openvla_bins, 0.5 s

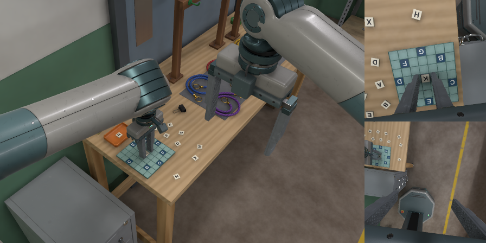R 113 17 679, -6 68 73, 78 48 -39, 128. L -128 106 1216, -6 68 73, -62 55 -56, 28. Camera 989, 6 -68 -73

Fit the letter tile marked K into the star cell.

128 128 128 128 128 128 255 130 98 96 128 128 128 56
